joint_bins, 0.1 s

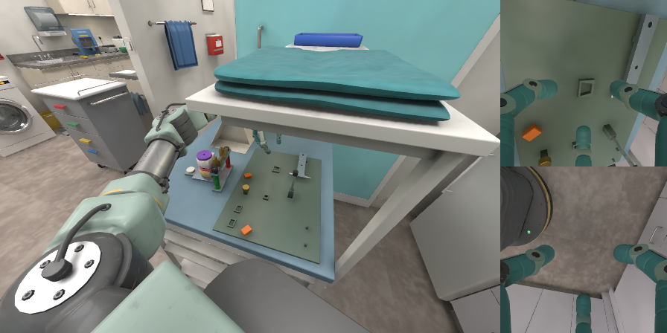R joints 85 103 -78 139 -122 115 -90, 234 -440 57, 0 0 -100, -3 -100 0, 70, tips 0 -43 147, 38 22 147, -37 21 147. L joints 89 44 -73 63 -117 112 -53, 615 310 103, 9 -36 -93, 78 -55 29, 63, tips 0 39 146, 34 -20 147, -34 -20 146. Torso joints 307. Base. Head 34 40. Camera 95 48 481, 63 43 -65, 56 -83 0

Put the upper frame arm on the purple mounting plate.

128 128 128 128 128 128 128 126 128 128 128 128 128 128 128 128 128 131 110 121 114 119 129 147 113 128 128 128 128 128 128 128 128 128 128 128 128 128 128 128
